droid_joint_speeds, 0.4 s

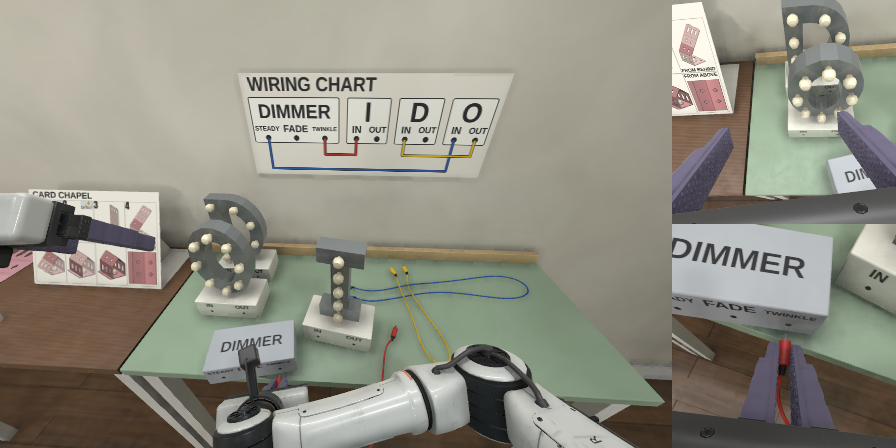R joints 55 -6 -97 99 -160 95 93, 371 129 34, 55 11 -83, 19 -98 0, 12. L joints 22 79 11 134 -106 92 45, 441 380 349, 67 6 -74, 9 -100 0, 111. Torso joints 400. Base. Head 2 34. Camera 158 3 588, 83 3 -56, 3 -100 0

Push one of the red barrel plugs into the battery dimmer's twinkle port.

[0.16, -0.02, -0.15, -0.05, 0.07, -0.12, 0.15, 1.00, -0.02, -0.02, 0.02, 0.00, -0.01, 0.01, -0.01, 0.13, 0.003, 0.000, 0.000, 0.000, 0.00, 0.00]
